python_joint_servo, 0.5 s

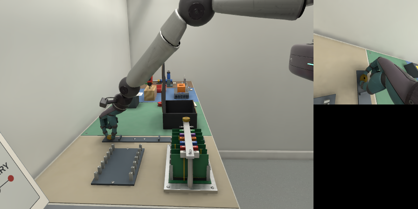R joints 2 90 -21 47 20 10 12, 757 -150 24, 0 0 -100, 90 -44 0, 9, tips 15 29 124, 16 63 125, 6 44 71, -9 40 63, -21 39 56. Torso joints 906. Base. Camera 410 644 385, 18 -95 -27, -98 -17 -3
arm.servo_j([0.038, 1.566, -0.366, 0.823, 0.346, 0.176, 0.206])
arm.gripper.move(0.009)
arm.move_thumb(0.015, 0.029, 0.124)
arm.move_index(0.016, 0.063, 0.125)
arm.move_middle(0.006, 0.044, 0.071)
arm.move_ring(-0.009, 0.040, 0.063)
arm.move_little(-0.021, 0.039, 0.056)
torso.move(0.906)
base.move(0.000, 0.000, 0.000)

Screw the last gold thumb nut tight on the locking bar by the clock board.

arm.servo_j([0.024, 1.343, -0.344, 1.003, 0.322, 0.214, 0.163])
arm.gripper.move(0.000)
arm.move_thumb(0.016, 0.040, 0.121)
arm.move_index(0.017, 0.052, 0.122)
arm.move_middle(0.006, 0.044, 0.066)
arm.move_ring(-0.010, 0.040, 0.057)
arm.move_little(-0.021, 0.040, 0.053)
